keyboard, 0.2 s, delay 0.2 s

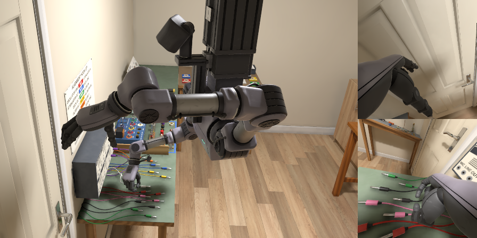R -182 1241 1511, 22 97 -9, -43 1 -90, 6, tips 16 31 108, 22 61 109, 5 43 74, -11 40 66, -27 37 60. L -209 483 780, -17 98 14, 98 16 8, 96, tips 15 12 123, 26 -105 124, 5 -106 125, -16 -106 122, -40 -102 103. Base. Camera 2103, 2 47 88, 100 -4 0

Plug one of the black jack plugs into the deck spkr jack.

R> a1 f2 s1 x1
